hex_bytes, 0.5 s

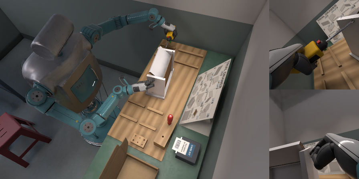R 11 952 633, 79 26 55, 59 -56 -58, 0, tips 22 44 81, 17 47 124, 6 44 75. L 167 987 1024, 18 98 -12, -94 21 28, 0, tips 20 -55 101, 20 -54 115, 5 -42 98. Base. Camera 1172, -9 85 52, 99 11 0

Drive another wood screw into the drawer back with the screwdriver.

8247F1829800800800FFF8008008007F681680C80080080082E802814800800800FFF800800800800800800800800800800800800
